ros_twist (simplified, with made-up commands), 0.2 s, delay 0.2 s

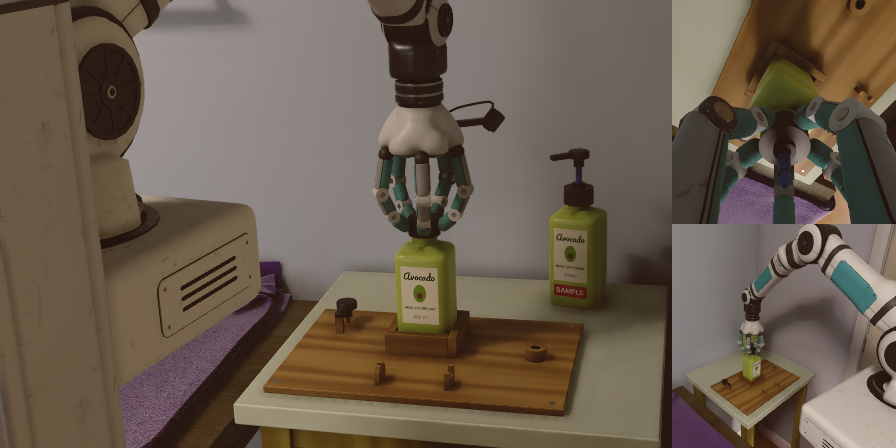R 706 -11 171, 0 0 -100, -98 21 0, 35, tips 0 -26 147, 25 -8 147, 15 21 146, -15 20 146, -24 -8 147. Base. Camera -548 -564 595, 84 46 -30, 46 -89 -6

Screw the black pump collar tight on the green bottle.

twist: {linear: {x: 0.000, y: -0.004, z: -0.003}, angular: {x: 0.00, y: 0.01, z: -0.78}}
gripper: {position: 0.019}
thumb: {thumb_x: 0.000, thumb_y: 0.000, thumb_z: 0.000}
index: {index_x: 0.001, index_y: -0.001, index_z: 0.005}
middle: {middle_x: 0.000, middle_y: 0.000, middle_z: 0.000}
ring: {ring_x: 0.000, ring_y: 0.000, ring_z: 0.000}
little: {little_x: -0.004, little_y: -0.002, little_z: 0.005}
cmd_vel: {linear: {x: 0.000, y: 0.000}, angular: {z: 0.00}}
